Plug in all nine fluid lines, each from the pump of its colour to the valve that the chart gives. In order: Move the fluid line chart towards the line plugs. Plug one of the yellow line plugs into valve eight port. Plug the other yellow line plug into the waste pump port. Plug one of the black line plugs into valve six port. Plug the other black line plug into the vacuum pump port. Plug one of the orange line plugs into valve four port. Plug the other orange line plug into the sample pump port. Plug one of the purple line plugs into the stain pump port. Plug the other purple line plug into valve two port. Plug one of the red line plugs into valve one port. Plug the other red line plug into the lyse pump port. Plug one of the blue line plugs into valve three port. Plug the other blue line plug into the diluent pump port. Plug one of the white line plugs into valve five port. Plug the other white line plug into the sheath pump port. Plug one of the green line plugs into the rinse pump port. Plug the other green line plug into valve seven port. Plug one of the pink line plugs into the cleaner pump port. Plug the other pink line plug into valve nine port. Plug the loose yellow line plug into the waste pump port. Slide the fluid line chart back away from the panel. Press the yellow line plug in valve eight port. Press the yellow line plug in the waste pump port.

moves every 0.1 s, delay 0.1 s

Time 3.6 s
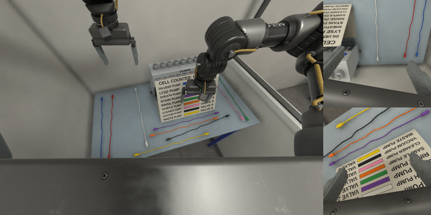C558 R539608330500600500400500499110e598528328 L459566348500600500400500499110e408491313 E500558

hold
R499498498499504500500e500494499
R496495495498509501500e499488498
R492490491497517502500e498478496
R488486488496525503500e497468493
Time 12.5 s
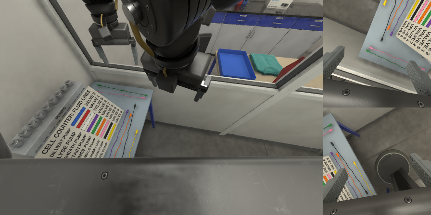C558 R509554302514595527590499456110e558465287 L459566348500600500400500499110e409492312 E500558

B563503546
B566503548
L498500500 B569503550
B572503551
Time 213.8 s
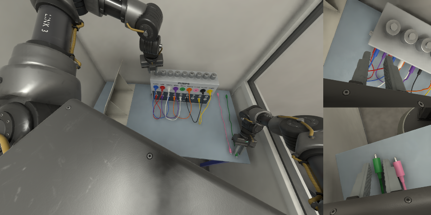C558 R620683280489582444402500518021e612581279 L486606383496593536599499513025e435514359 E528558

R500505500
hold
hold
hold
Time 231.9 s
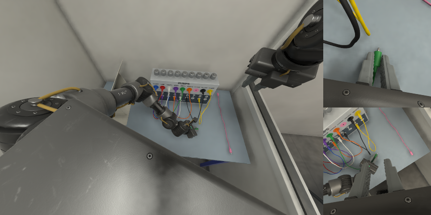C558 R573564315516594531588501453025e608480257 L563684322568569524533500406013e473600342 E528558

L502461502497498505500
L502451506497496506500
L506445515497493505500
L511446522498491503500e509476510
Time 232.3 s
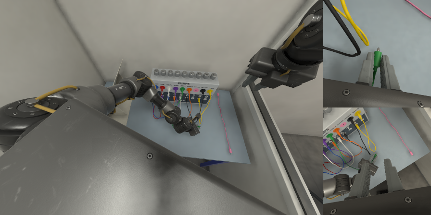C558 R573564315516594531588501453025e608480257 L563672322563574523535499406013e471594347 E528558

L514447527498488502500
L514447529498486501500
L507449534497484501500
L498453541497482502500
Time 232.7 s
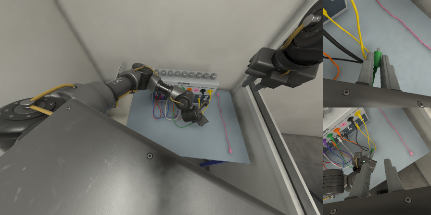C558 R573564315516594531588501453025e608480257 L567651331558576530548497413013e475585350 E528558

L488464551497477504500
L482480555497474505500e513470506
L482501551497472505500e517472502
L485519542498471505500e523480496
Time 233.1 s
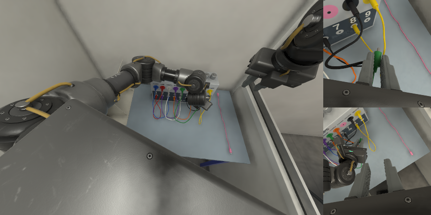C558 R573564315516594531588501453025e608480257 L564637349545580541571496430013e480576353 E528558

L491539530501471503500e527505485
L495552524504472500500e527525476
L498558521509474498500e525539470
L499553523513476497500e524539467
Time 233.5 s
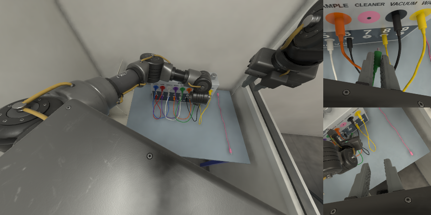C558 R573564315516594531588501453025e608480257 L560650363523581554592499462013e488575348 E528558

L499541521513481497500
L499525517510487498500
L500512509506494499500
L500504503
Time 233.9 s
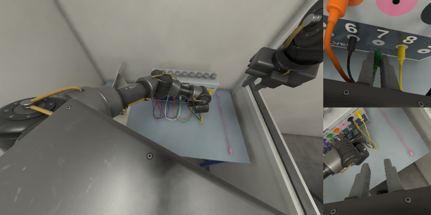C558 R573564315516594531588501453025e608480257 L559666371509571570599500488013e497586337 E528558

L500500500501500500500
hold
hold
hold
